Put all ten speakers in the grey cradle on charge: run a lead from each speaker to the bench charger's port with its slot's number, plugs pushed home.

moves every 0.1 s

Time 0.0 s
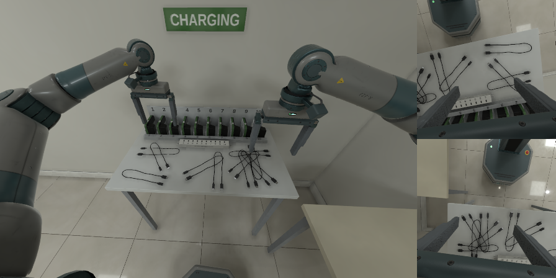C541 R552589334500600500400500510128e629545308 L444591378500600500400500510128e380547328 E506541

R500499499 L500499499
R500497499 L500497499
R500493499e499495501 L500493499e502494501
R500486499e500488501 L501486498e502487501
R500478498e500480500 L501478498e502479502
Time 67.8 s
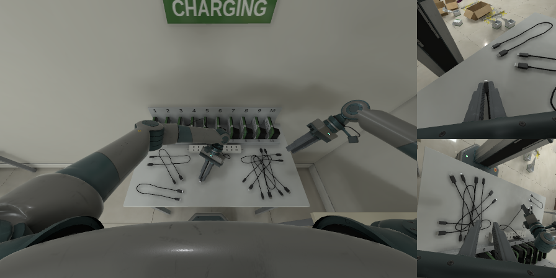C556 R594649334445582484417444499028e658578265 L488693313463573443417502556011e439607326 E500556

L498434511501505479500e450462519
L498426521502506473500
L498422530504508470500
L497424539505509469500
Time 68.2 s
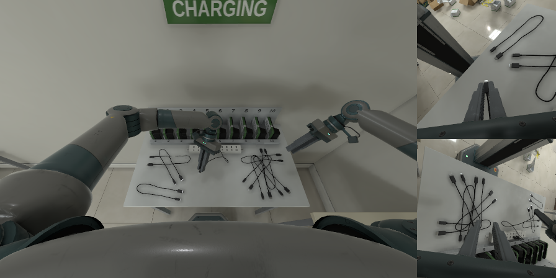C556 R595649334445582484417444499028e658578265 L487670319482584448425522563011e420594332 E500556

L496428547507510469500
L496434555509511469500
L495439562511511469500
L493446568513511470500e464475495
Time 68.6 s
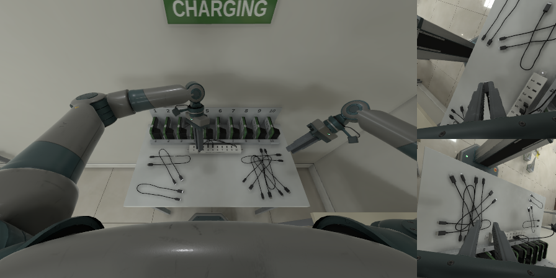C556 R595649334445582484417444499028e658578265 L486646338508591458446539574011e403582331 E500556

L491452572514511471500e470481494
L489459576516511472500e476486494
L488466578518511473500
L485476579520510474500
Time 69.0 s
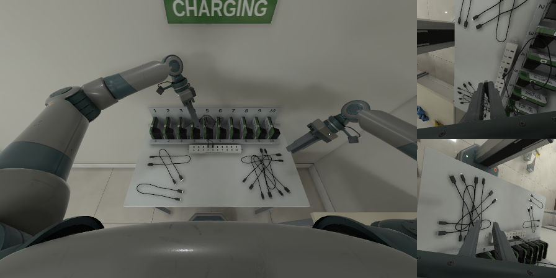C556 R595649334445582484417444499028e658578264 L484633360531590469468540586011e393576329 E500556

L481486577521510474500
L473503567523509475500
L466519554524508477500
L459539535523506480500e474536472
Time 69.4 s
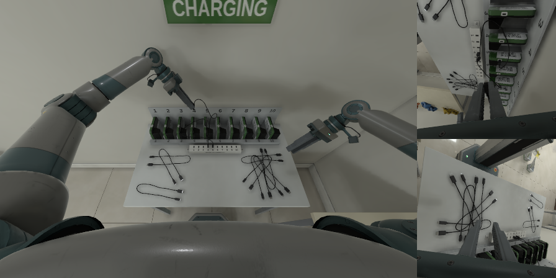C556 R595649334445582484417444499028e658578264 L475630388558581488491521597011e388582325 E500556

L456555519520505483500e475541467
L460566506515504488500
L468569498510502492500
L482563496506501496500
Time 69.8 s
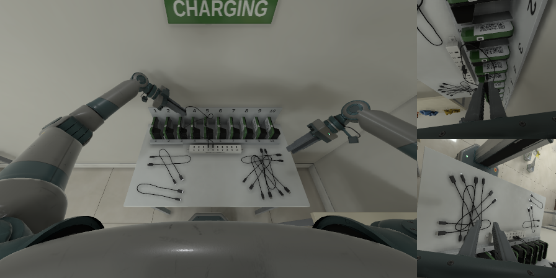C556 R595649334445582484417444499028e659578264 L462650393570571499499502600011e382596314 E500556

L494553496
L507538497
L516525498
L520514499
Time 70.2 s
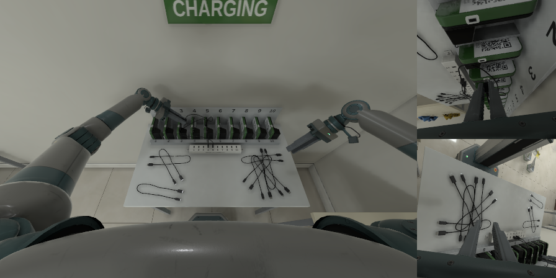C556 R595649334445582484417444499028e658578264 L462666392571570501499500600011e386603312 E500556

L521507498e513503507
L517503498
L512500499
L506499499
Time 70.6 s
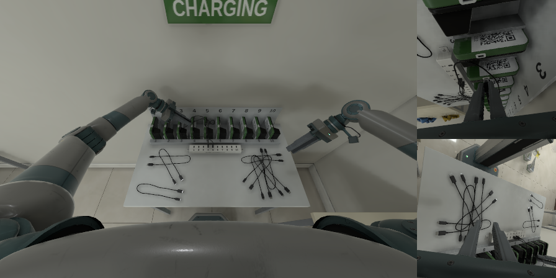C556 R595649334445582484417444499028e658578264 L468668392571571501499500600011e389604313 E500556

hold
hold
hold
hold
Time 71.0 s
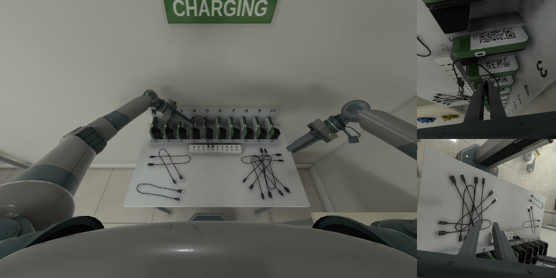C556 R595649334445582484417444499028e658578264 L469668392571571501499500600011e389604314 E500556

hold
L500500499
L500502499501500500500
L500504499502500499500
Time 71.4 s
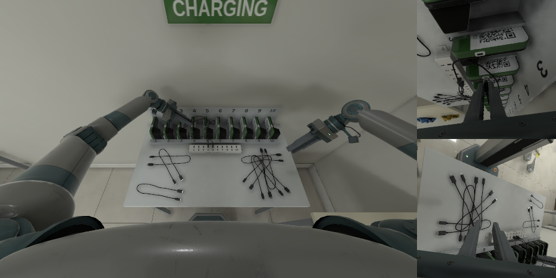C556 R595649334445582484417444499028e658578264 L469668392571571501499500600011e389604314 E500556

L499505499
L499505498
L499505498
L499505499
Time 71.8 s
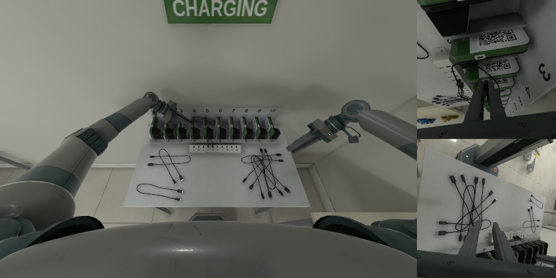C556 R595649334445582484417444499028e658578264 L470670392571570502499498600011e389606313 E500556

L499506499
L499507499
L499508499500499501500
L499509498
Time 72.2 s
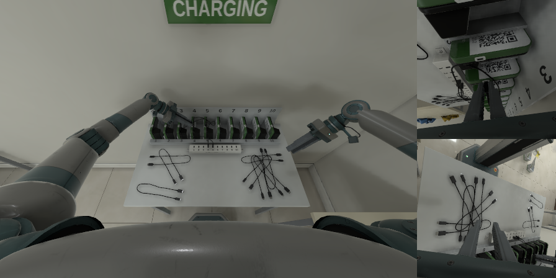C556 R595649334445582484417444499028e658578265 L470671393572569502499498600011e390607313 E500556

L499510499
hold
hold
L499505499
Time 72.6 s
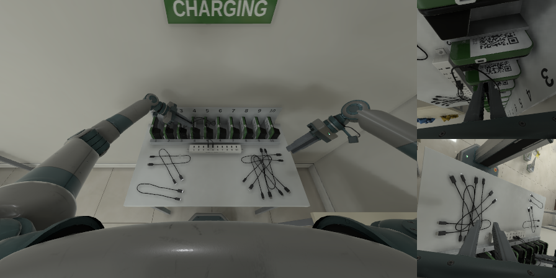C556 R595649334445582484417444499028e658578265 L470672393572569502498498600011e391607313 E500556

L499503499500500501500
L500500499500500500513
L500499499
hold
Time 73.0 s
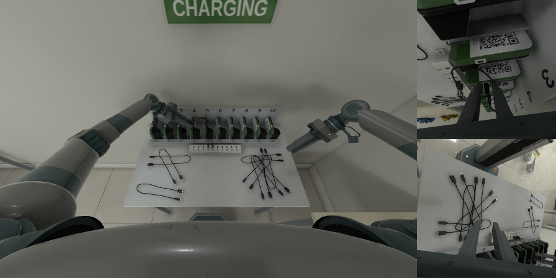C556 R595649334445582484417444499028e658578265 L470672392572569502498499600024e391607313 E500556

hold
L498498498
L495495498
L491492498
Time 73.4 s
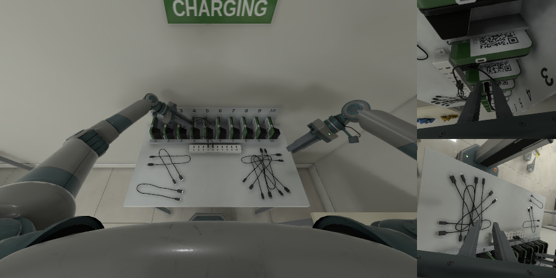C556 R595649334445582484417444499028e658578264 L469671392572569502498498600024e390607312 E500556

L482483499
L474475498499499499500
L466467494496497499500
L464464489492493500500e469480491
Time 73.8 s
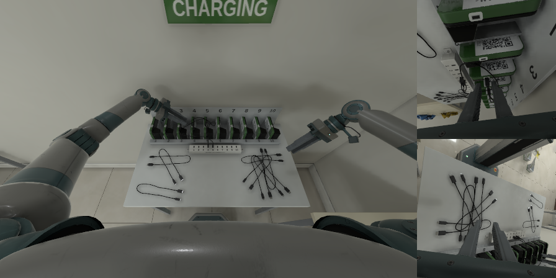C556 R595649334445582484417444499028e658578264 L460663391572569502496501600024e383604310 E500556

L468467480486488500500e466480486
L475474471480483500500
L483485462475479500500
L490493456472476500503
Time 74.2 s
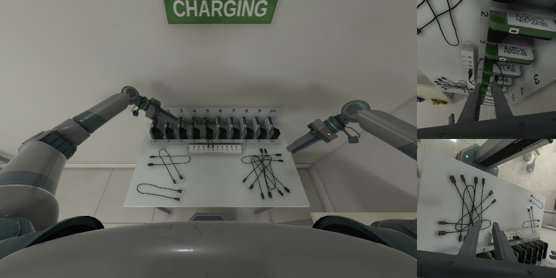C556 R595649334445582484417444499028e659578264 L452655381572570501475524594025e371598304 E500556

L495500452470475500500
L498503451470474501500
L500505451470474501500e477494477
L502508451470474501500e479494478
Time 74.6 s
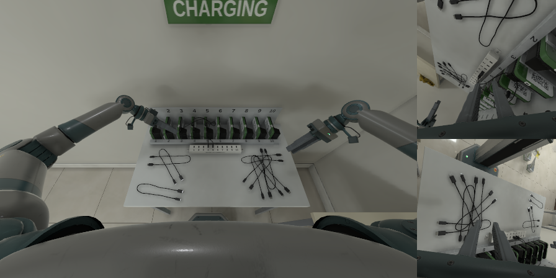C556 R595649334445582484417444499028e659578265 L452656365571571499448553567027e361596294 E500556

L502509451470474501500e481494479
L503510451470474501500
L503511452470473501500
L503512452470473502500
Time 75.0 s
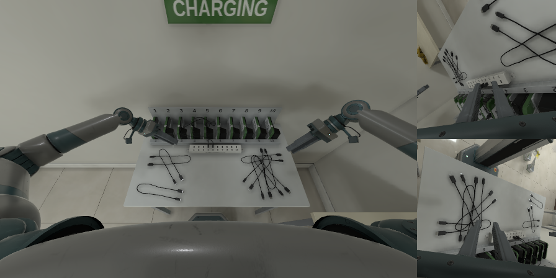C556 R595649334445582484417444499028e659578265 L453660348571571497432569525027e355594286 E500556

L503513452470474502500
L504514453470474502500
L504515453471474503500
L505515453471473503500
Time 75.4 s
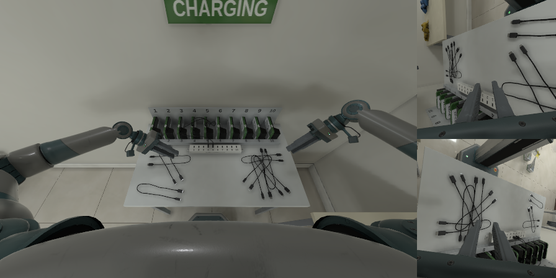C556 R595649334445582484417444499028e659578265 L455665332570571494430568478027e350593279 E500556

L504516454471473503500
L504517454471473503500e494499487
L504519455471473504500
L505520456471473504500
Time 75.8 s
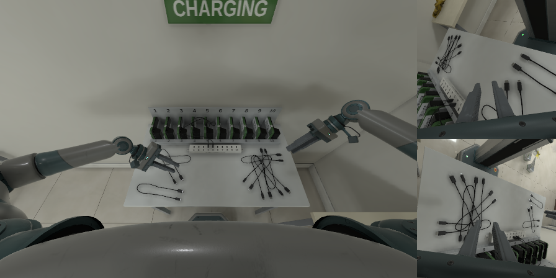C556 R595649334445582484417444499028e658578265 L457672317569572492442550436027e348592274 E500556

L505522457471473504500
L505525459471473504500
L504528462472474504500
L504531467474476504500
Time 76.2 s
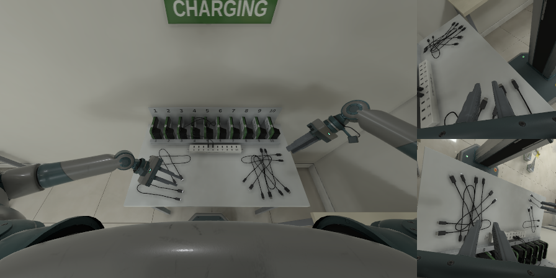C556 R595649334445582484417444499028e658578265 L459681304569572490466520408027e347595269 E500556

L503531475478480504500
L502528483483485503500
L501521490490490502500
L500515494
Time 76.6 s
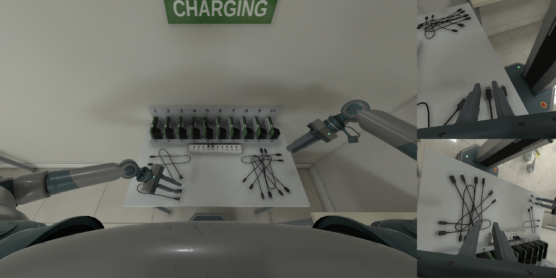C556 R595649334445582484417444499028e658578265 L460690298569571488482501402027e349601267 E500556

L500508497499498501500
hold
L499500499
hold
hold
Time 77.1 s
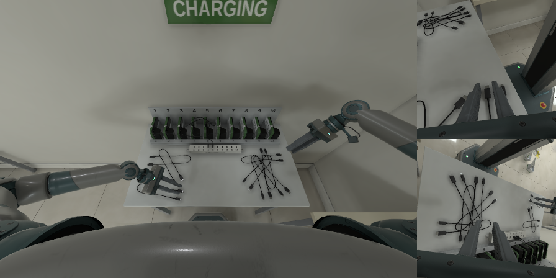C556 R595649334445582484417444499028e658578265 L460691298569572489483500401027e350601267 E500556

L499503500500500499500
L498507500499501499500
L497513500
L498516500499501499500
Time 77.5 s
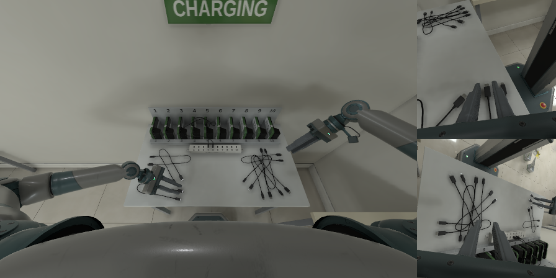C556 R595649334445582484417444499028e658578265 L459694298569571487482500402027e351603267 E500556

L498516500500500499500
L499514499
L499509499
L499506499
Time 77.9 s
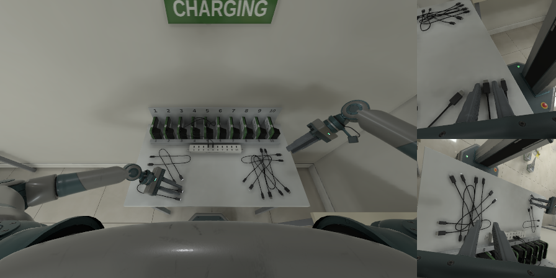C556 R595649334445582484417444499028e658578265 L459699298570571487483500402027e352605267 E500556

hold
hold
hold
L500500499500500500473
hold
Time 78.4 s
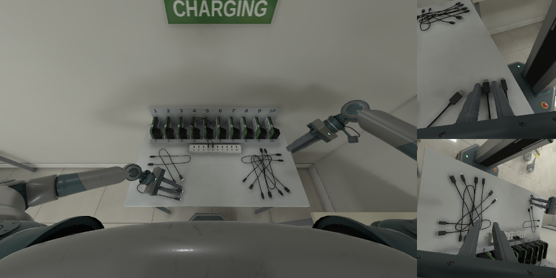C556 R595649334445582484417444499028e658578265 L459699298570570488483500402022e352606267 E500556

hold
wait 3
L500496499
L499491500500501500500
L500483501503503499500e495490504
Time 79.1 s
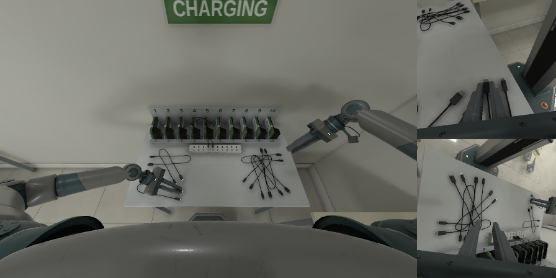C556 R595649334445582484417444499028e658578265 L459698298570570487482500402015e352605267 E500556

L501477502507506498500
L504472505513512497500
L506469508518517497500
L510470514523521496500
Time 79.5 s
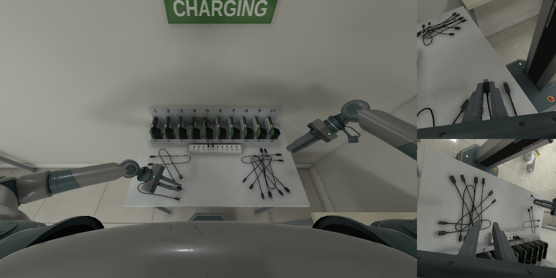C556 R595649334445582484417444499028e658578265 L460690300570570488471513405015e350601268 E500556

L513472518526524496500
L515476522527526495500
L516479524528526495500
L517483526528526495500
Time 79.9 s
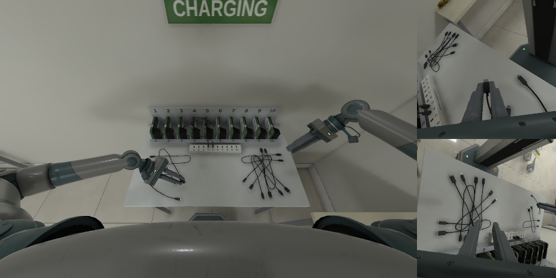C556 R595649334445582484417444499028e658578265 L465681307570571490447543427015e351600273 E500556

L518485527528526496500
L518487529529526496500
L518488530529526497500e515502525
L517490530529526497500e515502525
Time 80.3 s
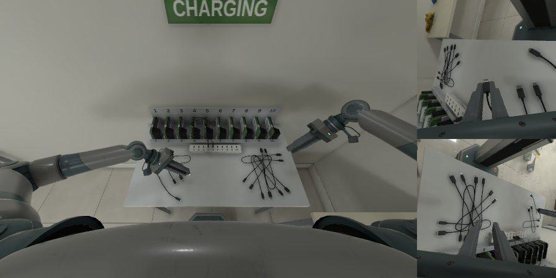C556 R595649334445582484417444499028e658578265 L471676317570571492432564465015e355601280 E500556

L517491530529526497500e516502525
L517493531529526497500
L517494532529526497500
L516496532529526498500
